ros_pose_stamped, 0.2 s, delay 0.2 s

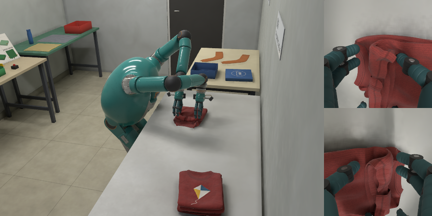R 496 -131 54, 0 -29 -96, -3 -96 29, 56, tips 0 -37 145, 12 36 147, -12 36 147. L 357 -134 54, 0 -30 -95, 5 95 -30, 56, tips 0 37 145, 12 -35 147, -12 -36 146. Base. Camera 850 -1799 997, -30 83 -46, 95 32 -4
right_pose: {position: {x: 0.4958, y: -0.1308, z: 0.0543}, orientation: {x: 0.989, y: -0.016, z: 0.004, w: 0.145}}
right_gripper: {position: 0.0561}
right_thumb: {thumb_x: 0.0000, thumb_y: -0.0372, thumb_z: 0.1454}
right_index: {index_x: 0.0115, index_y: 0.0358, index_z: 0.1468}
right_middle: {middle_x: -0.0115, middle_y: 0.0361, middle_z: 0.1467}
left_pose: {position: {x: 0.3566, y: -0.1337, z: 0.0536}, orientation: {x: 0.024, y: 0.988, z: -0.151, w: 0.004}}
left_gripper: {position: 0.0557}
left_thumb: {thumb_x: 0.0000, thumb_y: 0.0370, thumb_z: 0.1452}
left_index: {index_x: 0.0115, index_y: -0.0355, index_z: 0.1466}
left_middle: {middle_x: -0.0115, middle_y: -0.0361, middle_z: 0.1464}
base: {forward: 0.0000, left: 0.0000, turn_left: 0.000}

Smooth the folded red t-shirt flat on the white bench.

right_pose: {position: {x: 0.4950, y: -0.1510, z: 0.0551}, orientation: {x: 0.989, y: -0.016, z: 0.004, w: 0.145}}
right_gripper: {position: 0.0564}
right_thumb: {thumb_x: 0.0000, thumb_y: -0.0374, thumb_z: 0.1456}
right_index: {index_x: 0.0115, index_y: 0.0357, index_z: 0.1469}
right_middle: {middle_x: -0.0115, middle_y: 0.0368, middle_z: 0.1467}
left_pose: {position: {x: 0.3557, y: -0.1542, z: 0.0543}, orientation: {x: 0.024, y: 0.988, z: -0.151, w: 0.004}}
left_gripper: {position: 0.0561}
left_thumb: {thumb_x: 0.0000, thumb_y: 0.0379, thumb_z: 0.1455}
left_index: {index_x: 0.0115, index_y: -0.0363, index_z: 0.1465}
left_middle: {middle_x: -0.0115, middle_y: -0.0364, middle_z: 0.1465}
